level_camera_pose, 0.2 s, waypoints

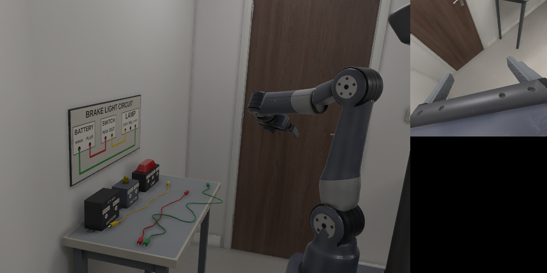R 310 250 1274, 53 51 67, 76 6 -65, 110. Base. Camera 1461, 1 22 97, 100 -7 0
R577563569553551567576506435110 B500500500

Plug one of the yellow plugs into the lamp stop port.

B527436501
